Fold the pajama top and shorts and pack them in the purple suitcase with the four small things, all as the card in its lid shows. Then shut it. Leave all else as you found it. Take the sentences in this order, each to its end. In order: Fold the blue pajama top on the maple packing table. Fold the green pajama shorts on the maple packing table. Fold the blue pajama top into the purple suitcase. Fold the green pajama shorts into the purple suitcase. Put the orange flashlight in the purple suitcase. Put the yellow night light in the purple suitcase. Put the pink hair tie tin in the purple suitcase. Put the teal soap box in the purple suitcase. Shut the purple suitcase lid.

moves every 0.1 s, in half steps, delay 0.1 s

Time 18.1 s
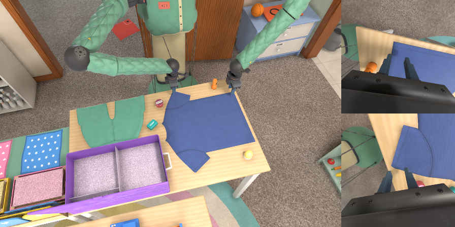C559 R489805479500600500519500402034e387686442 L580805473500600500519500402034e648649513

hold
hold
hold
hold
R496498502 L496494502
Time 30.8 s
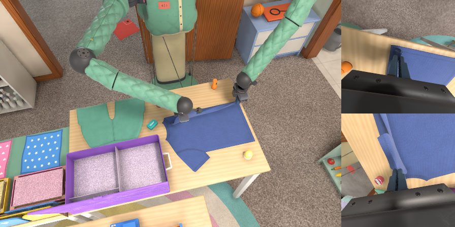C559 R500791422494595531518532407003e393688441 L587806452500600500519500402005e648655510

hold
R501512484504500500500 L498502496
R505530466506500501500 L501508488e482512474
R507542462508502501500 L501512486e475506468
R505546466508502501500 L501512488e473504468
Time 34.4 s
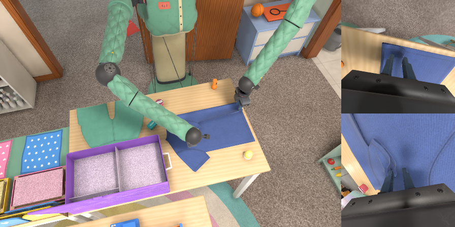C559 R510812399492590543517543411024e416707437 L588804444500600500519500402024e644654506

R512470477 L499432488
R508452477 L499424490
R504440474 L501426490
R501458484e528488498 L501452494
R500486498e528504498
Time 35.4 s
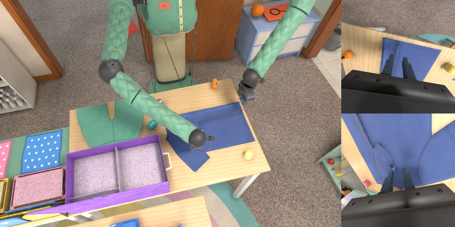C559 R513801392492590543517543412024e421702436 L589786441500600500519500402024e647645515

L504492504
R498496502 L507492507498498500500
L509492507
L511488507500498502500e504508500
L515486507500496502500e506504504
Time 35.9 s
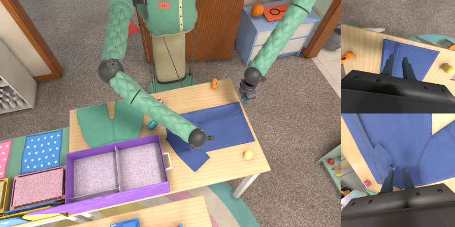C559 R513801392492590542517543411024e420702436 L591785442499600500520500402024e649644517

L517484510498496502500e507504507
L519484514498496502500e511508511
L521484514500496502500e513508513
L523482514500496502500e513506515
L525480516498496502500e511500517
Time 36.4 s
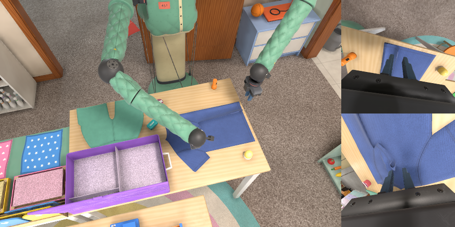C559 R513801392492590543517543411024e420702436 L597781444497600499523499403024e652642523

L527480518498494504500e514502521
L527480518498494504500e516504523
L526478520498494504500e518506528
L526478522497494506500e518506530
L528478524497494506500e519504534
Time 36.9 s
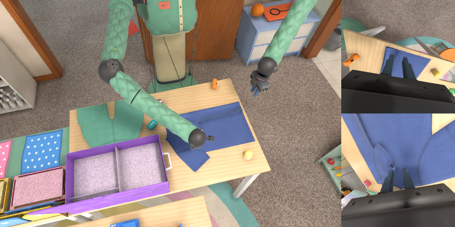C559 R513801392492590543517543411024e420702436 L605777449493600496529498404024e658640534

L526478524497494506500e519508534
L526478526497492506500e521510536
L526480528495492508500e521512540
L524480530495492510500e520512542
L520480530495494510500e520516542
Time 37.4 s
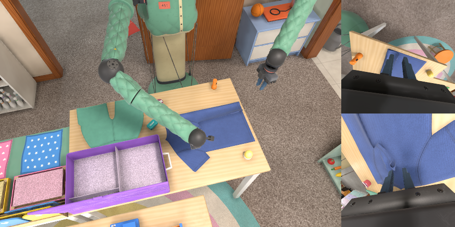C559 R513801392492590542517543411024e420702436 L612772455486599492535497406024e664640549

L516480529495494510500e521518542
L515482531495492510500e522522546
L511482533495492512500e520524546
L507484533495494514500e520528546
L503486530495494514500e520532546
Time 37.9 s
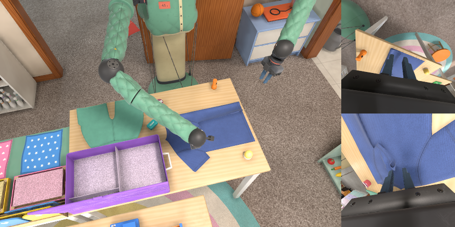C559 R513801392492590542517543411024e420702436 L617768463477596486542497409024e671643567

L499486530493494515500e520536548
L495488530493494515500e518540546
L489490529493494515500e518544546
L483490529492494517500e518550546
L480488526494494520500e517552542
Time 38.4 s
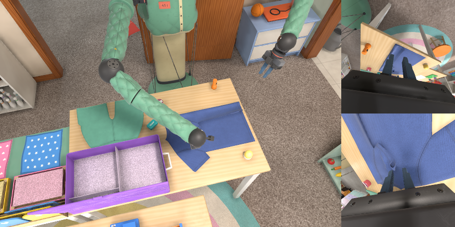C559 R513801392492590543517543411024e421702436 L616765471463590478547497412024e677653585

L476490526494492522500e515556541
L472492526496490524500e513560539
L466490525498488524500e509558533
L460488523500488526500
L454488520504486528500e510578529
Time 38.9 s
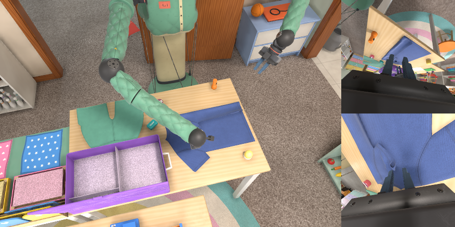C559 R513801392492590542517543411024e421702436 L609764477447580470555506417024e680667600

L450490518507486531500e510588525
L448490516509486531500e508606525
L449490512511486533500e506616523
L453492508511486531500e505624514
Re518512500 L460496503512490525500e497634514
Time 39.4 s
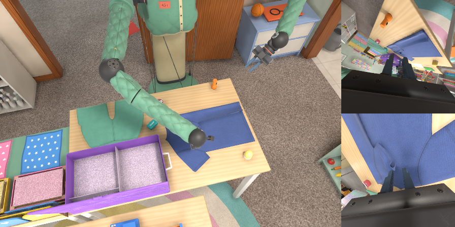C559 R513801392492590542517543411024e421702436 L595762479430564468561530427024e682684607

L468502497508494521500e493644511
L471504487507496517500e488650497
L483514483505500510500e489620485
L496518480502502504500e490588477
L498524476500504500500e490580473
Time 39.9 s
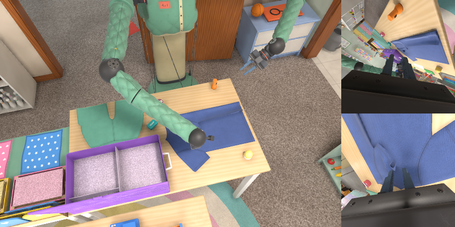C559 R513801392492590542517543411024e421702436 L589765475423556469559544432024e681710607

L502528474498504498500e489568465
L504528474496504496500e489560465
L504528472497506494500e489556461
L502528472499508492500e490554455
L501528470499508492500e490548451
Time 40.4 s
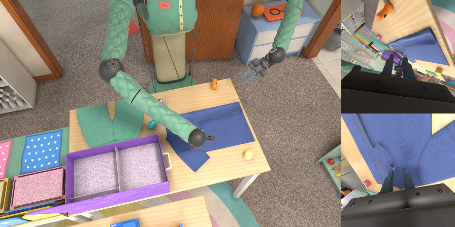C559 R513801392492590542517543411024e421702436 L590773467423557472556541428024e679724600

L497530468499508492500e488548449
L495526467499508492500e488542447
L495526467499508492500e489536445
L493524467499508490500e489530443
L491522467497510490500e487530441
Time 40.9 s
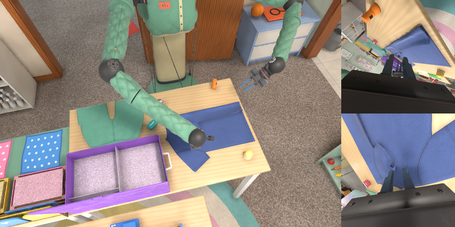C559 R513801392492590543517543411024e421702436 L589782458425563478553536423024e677732589

L489522465499510490500e487528441
L489520465499510490500e485524437
L489520465499510488500e486518435
L487518465499510488500e486516435
L489514465499512488500e484514432
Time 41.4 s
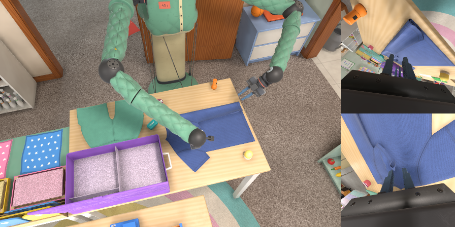C559 R513801392492590543517543411024e421702436 L587788448430569484548530418024e674736574

L491512467499512488500e484508434
L491510467499510486500e484504434
L491510465499510486500e484500432
L491508465499512486500e482498430
L493504463499510484500e482496434
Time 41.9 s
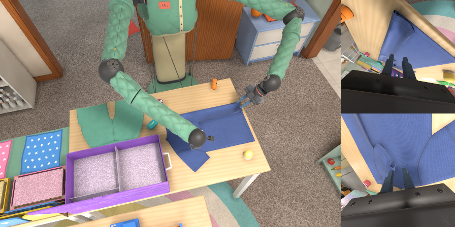C559 R513801392492590543517543411024e420702436 L584793438437577491542524412024e671736559

L495502465499510484500e481494436
L497502468499510486500e481490436
L499500468497510484500e481486438
L501496468497510484500e481486440
L501494470499510484500e481484442
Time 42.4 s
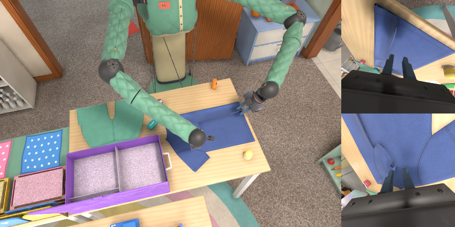C559 R513801392492590543517543411024e420702436 L584794428448585496536517408024e668731545

L501494470499508484500e479482440
L505492468499508484500e481480446
L507490468499508484500e479480444
L507488470499508484500e478480448
L506486472499508484500e478478450
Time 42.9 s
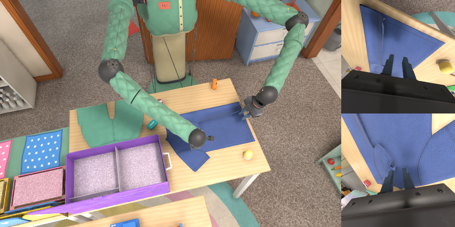C559 R513801392492590543517543411024e420702436 L585793419461592499530512405024e664724533

L508484473499506486500e478476450
L510484475499506486500e480476454
L510484475499506484500e480480458
L510482477499506484500e478482458
L512480477499506486500e479476460
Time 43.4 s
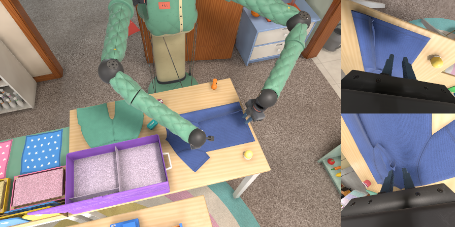C559 R513801392492590543517543411024e420702436 L588790411474596501526508404024e661716523

L512480477499504486500e479478462
L512482479499504488500e479482464
L512480481499504488500e481484468
L511480483499504488500e481482468
L509482485499502488500e479484466
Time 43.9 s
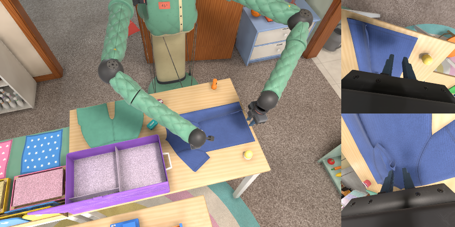C559 R513801392492590543517543411024e420702436 L592786405485599501522504403024e658709517

L509480485499502490500e480486470
L509482487499502492500e480486470
L511482489499502492500
L509482491499502492500
L507484491499502492500
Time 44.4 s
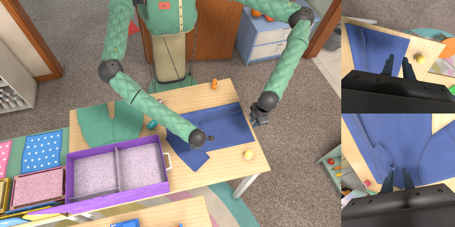C559 R513801392492590543517543411024e420702436 L596782401494600500520502402024e656703513

L505488492501502494500e482494476
L504488494501502494500e480492472
L503488494e484496479
L502490498498500496500
L502492498
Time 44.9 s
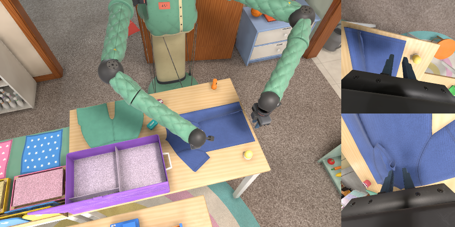C559 R513801392492590543517543411024e420702436 L597779398499600500519500402024e655699510

L500494500
hold
hold
R498496480490500497503 L498512500500500500503
R500494458482500496504 L500530498
R501494444478500496500 L500542498
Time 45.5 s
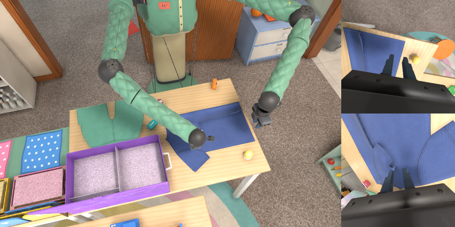C559 R513801390492591540517541410024e420701436 L598780398500600500519500402024e654699510

R503496438478500496500 L500546498500500498500
R502498434478500494500 L500550498e478528476
R502500432476500494503 L500552500500500500504e478528476
R502504434476500496500 L500550500
R502508434478500496500 L498550500
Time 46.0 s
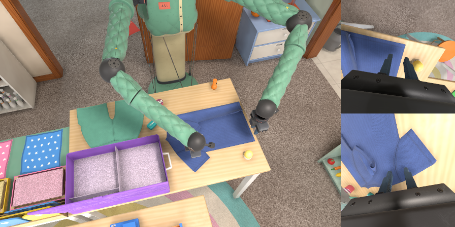C559 R514801373496598521518522404031e423700436 L599794397500600500519500402031e652705508

R501518440478500496500 L500550500
R500526448478500496503 L500546500500500498503
R501532462482500496500 L498542502
R500534478486500497500 L496534502
R499522494 L498516502
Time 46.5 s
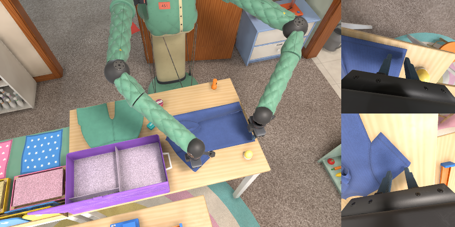C559 R515807357499600503519503402034e427704436 L599808397500600501519501402034e650712506

Le483508483
hold
hold
hold
hold
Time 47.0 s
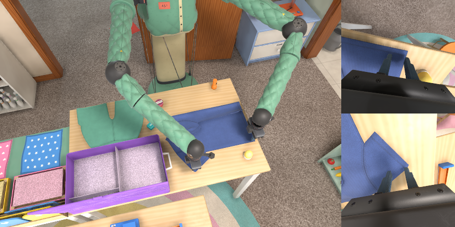C559 R515810356500600500519500402034e428705436 L599810397501600501519500402034e649712506

R502510502 L500510500
R506522501 L500522500
R504522500 L498522502
R500514502 L498514502
R498512504 L498510502
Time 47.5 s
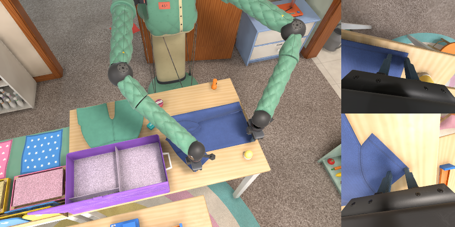C559 R516814356500600500519500402034e430708437 L599815396500600501519501402034e648715505

R498508504 L498508502
R498506504
R498506502500500500495 L498504502500500500495
R498506504 L498504504
R497506508500500500490 L497504506500500500490
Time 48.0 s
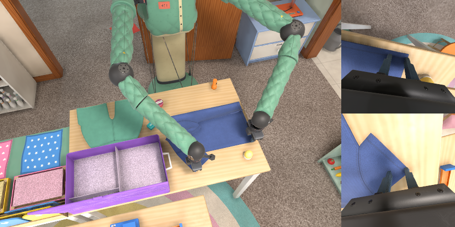C559 R516816356500600500519500402034e431709437 L599816396500600501519500402034e648716505

R495506508 L497504508
R495506508500500500495 L497504508500500500495
R495506510 L497504510
R497506510500500500495 L497504510500500500495
R497506512e524516502 L497504510
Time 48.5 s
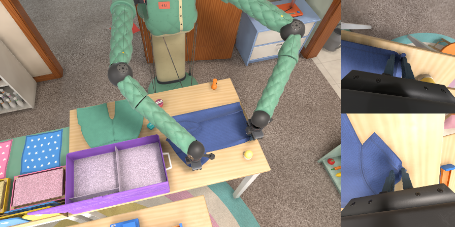C559 R516816357500600499519499402019e429709437 L599816397500600501519501402019e648716506

R495506510502500500495 L497504510500500500495
R495506510 L495504510
R495506510500500500497 L495504510500500500497
R495506512 L497504510
L497504510
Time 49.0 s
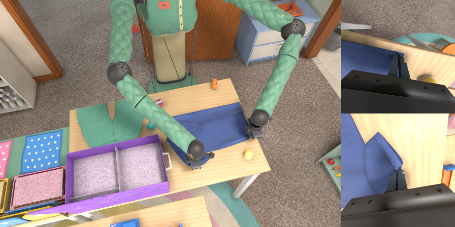C559 R516816358500600499519499402003e429707437 L598816399500600500519500402004e649716507

R495506508
hold
hold
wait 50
R495482508498500500500 L497496506496500500500
R495460512494500499500 L497486506494500499500
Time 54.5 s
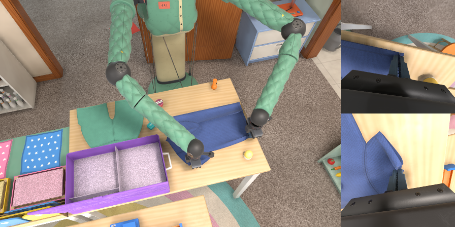C559 R515816359501600499519499402003e428707437 L598816400500600500519500402004e650716507

R495446516492500499500 L495480508492500497500
R494446524492500499500 L495478510490500497500
R492450527492500497500 L497480510492500497500
R491454533492500497500 L497482508492502499500
R489458537492500499500 L495486510492502499500e502498502
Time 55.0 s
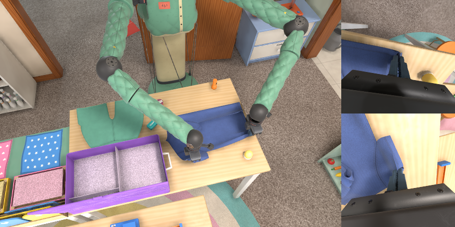C559 R514804364501600492519492402003e418696436 L598812401502600493519493402004e653714511

R490460543492500499500 L497486512492500497500e502498502
R490464549492500497500 L495486514492500497500e502498502
R488468551492500497500e482476502 L495486516492500499500
R487474555492500499500e486478503 L495488516492500499500
R487476559492500499500e482480504 L497488516490500497500
